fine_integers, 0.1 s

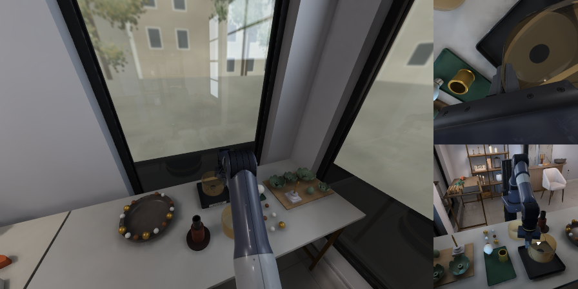R 647 -139 101, 0 -1 -100, 45 89 -1, 5. Base. Camera 29 123 775, 82 -28 -50, -33 -95 0
64681,-13915,10111,7201,30570,-105,499,0,0,0

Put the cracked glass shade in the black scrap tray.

65496,-14284,9019,7315,30456,14,0,6,-8,1
